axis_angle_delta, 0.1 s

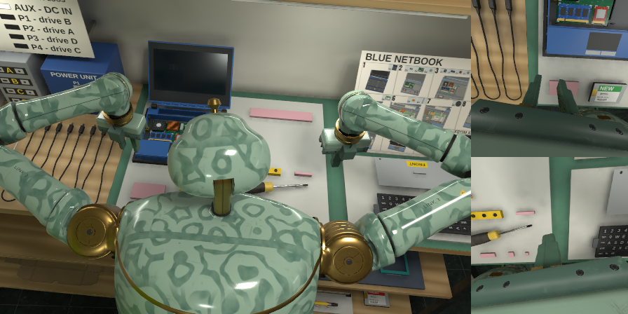R 413 -272 971, 6 1 -100, 17 -99 0, 0. L 414 272 968, 6 -1 -100, -18 -98 0, 29. Base. Camera -248 -34 1842, 60 2 -80, 8 -100 3

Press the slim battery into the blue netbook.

right position: 0.0 0.0 0.0
left position: 0.0 0.0 0.0
base: -0.3 0.0 0.0
